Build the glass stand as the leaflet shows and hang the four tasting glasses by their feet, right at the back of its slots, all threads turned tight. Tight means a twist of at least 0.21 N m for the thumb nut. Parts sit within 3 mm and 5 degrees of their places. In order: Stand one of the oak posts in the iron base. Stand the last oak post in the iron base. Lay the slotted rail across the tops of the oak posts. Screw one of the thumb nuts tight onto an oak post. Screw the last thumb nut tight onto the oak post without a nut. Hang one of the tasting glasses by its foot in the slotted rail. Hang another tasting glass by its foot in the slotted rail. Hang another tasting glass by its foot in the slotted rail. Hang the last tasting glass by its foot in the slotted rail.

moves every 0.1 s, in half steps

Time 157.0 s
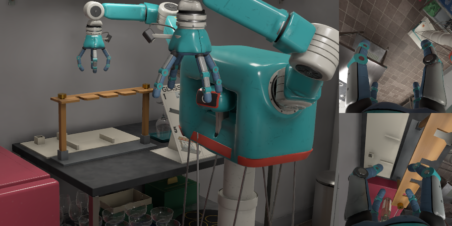C514 R433585788500600500519500402072t500457623i543500623m500543623r457500623e503537804 L510555539500600499454501589126t500573623i573500623m500427623r427500623e574535540

B454499465
B465499469
B480499477
B491499480
B491500474
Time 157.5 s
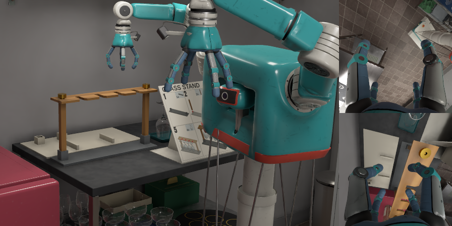C514 R455585804500600500511500401072t500457623i543500623m500543623r457500623e526537815 L514555551500600499460501592126t500573623i573500623m500427623r427500623e577535547

B484500460
L510494504 B479500446
R515494507 B477499438
L500496503 B479497435
B483497441
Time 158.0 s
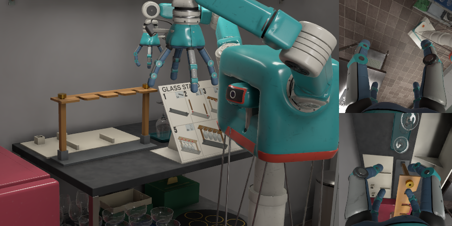C514 R481584820500600500499500400072t500457623i543500623m500543623r457500623e556537823 L507555561500600499472501596126t500573623i573500623m500427623r427500623e567535550

B490498457
R500496496
L500500496
R492500498 L497500498
L503498499
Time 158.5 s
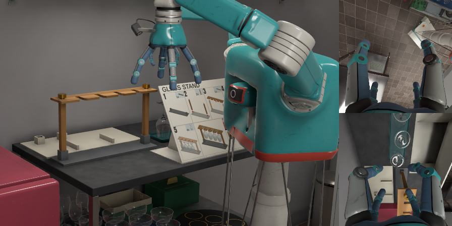C514 R496585829500600500489500401072t500457623i543500623m500543623r457500623e568537825 L497556569500600499481501598126t500573623i573500623m500427623r427500623e560535552

hold
hold
hold
hold
hold
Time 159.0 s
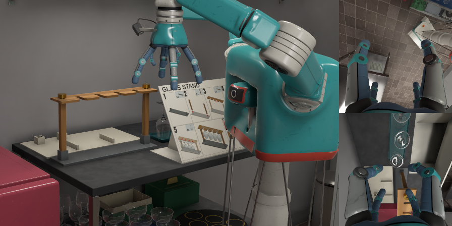C514 R496585829500600500489500401072t500457623i543500623m500543623r457500623e569537825 L498555569500600499481501598126t500573623i573500623m500427623r427500623e560535552

hold
R502514497 B500500500
R499532493500498500500
R500554491
R500572491
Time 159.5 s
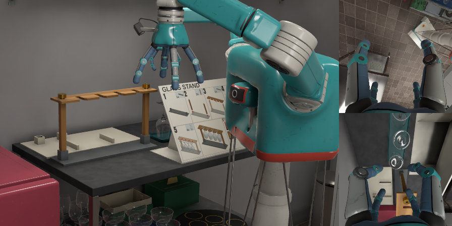C514 R497592828500600500490500401072t500457623i543500623m500543623r457500623e569537825 L499555570500600499482501598126t500573623i573500623m500427623r427500623e560535552

R499578493
R502576497497500501500
R504564497
R503552499
R500538500
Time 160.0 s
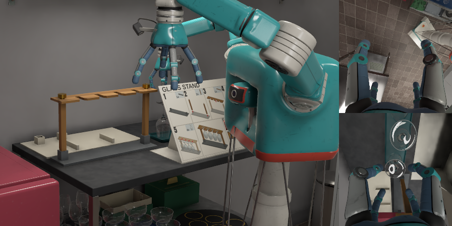C514 R496611827500600499490499400072t500457623i543500623m500543623r457500623e566538826 L498555570500600499482501598126t500573623i573500623m500427623r427500623e560535552

R500526500
R503512499
hold
hold
hold
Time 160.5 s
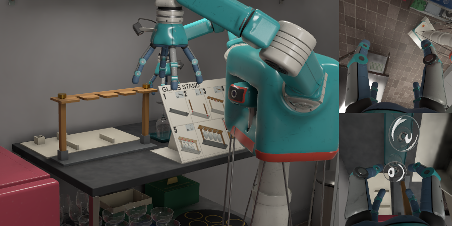C514 R496615827500600499490499400072t500457623i543500623m500543623r457500623e565538826 L498555570500600499482501598126t500573623i573500623m500427623r427500623e560535552

hold
hold
hold
R499498502
R497498501
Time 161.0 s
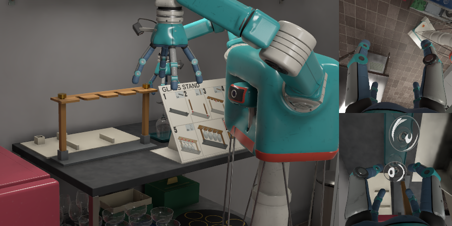C514 R496615827500600500490500400072t500457623i543500623m500543623r457500623e565538826 L498555570500600499482501598126t500573623i573500623m500427623r427500623e560535552

hold
hold
hold
R504508500
R506522501503500499500
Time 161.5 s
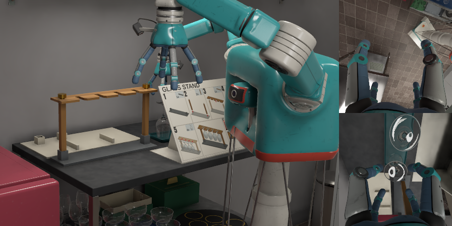C514 R496615827500600500490500400072t500457623i543500623m500543623r457500623e565539826 L498555570500600499482501598126t500573623i573500623m500427623r427500623e560535552

R503532502
R503534502
R502526501
R502518501
R502508501
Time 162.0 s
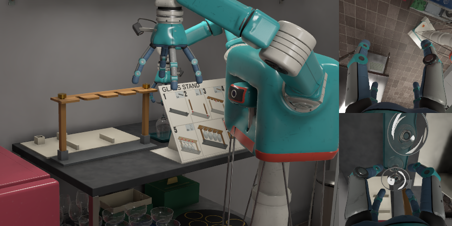C514 R497623827500600501490501400072t500457623i543500623m500543623r457500623e562540827 L498555570500600499482501598126t500573623i573500623m500427623r427500623e560535552

hold
hold
R501498498t500508500i492500500m500492500r508500500
Rt500502500i497500500m500497500r503500500
Rt500504499i494500499m500494499r506500499
Rt500505500i495500500m500495500r505500500
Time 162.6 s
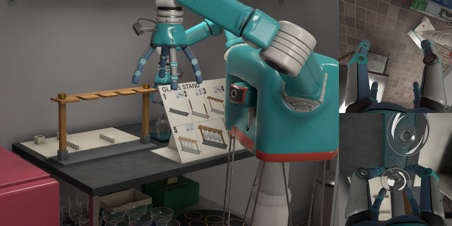C514 R497624827500600501490501400065t500461623i539500623m500539623r461500623e562540827 L498555570500600499482501598126t500573623i573500623m500427623r427500623e560535552

Rt500505500i495500500m500495500
Ri501500500m500501500r499500500
Rt500502499i495500499m500495499r505500499
hold
Rt500503499i493500499m500493499r507500499
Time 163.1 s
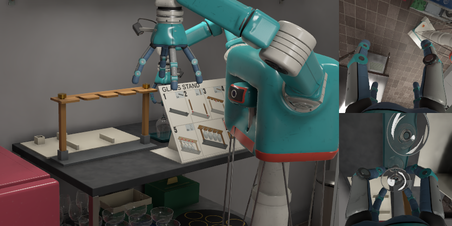C514 R497624827500600501490501400061t500463623i537500623m500537623r463500623e562540827 L498555570500600499482501598126t500573623i573500623m500427623r427500623e560535552

Ri494500499r506500499
hold
hold
R502482501497500501500
R501468498497502501500
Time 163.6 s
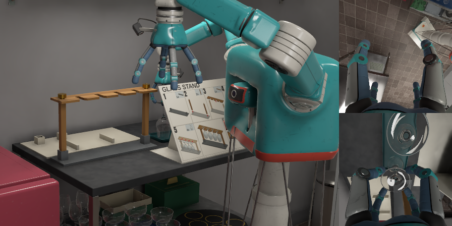C514 R497624827500600501490501400060t500463623i537500623m500537623r463500623e563539826 L498555570500600499482501598126t500573623i573500623m500427623r427500623e560535552

R505458487
R512452475
R516448459
R520446447e532492495
R522446444e530496496
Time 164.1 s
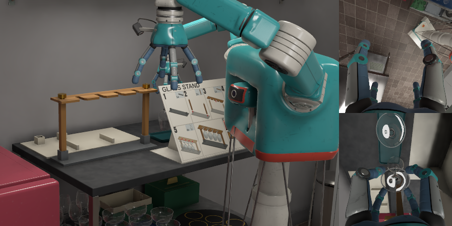C514 R500611819500600500489500401060t500463623i537500623m500537623r463500623e569537825 L498555570500600499482501598126t500573623i573500623m500427623r427500623e560535552

R522446444
R518448444
R509452443
R492458445
R475468447
